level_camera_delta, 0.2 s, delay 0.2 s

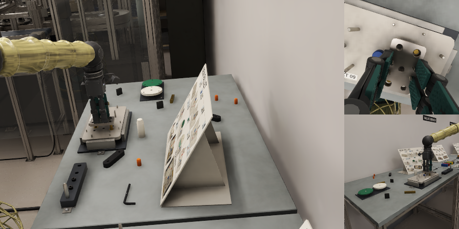R -306 577 1289, 0 100 1, 2 1 -100, 37. Base. Camera 672, -3 42 91, 100 8 0

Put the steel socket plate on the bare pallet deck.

R500505499500500500490 B500500500
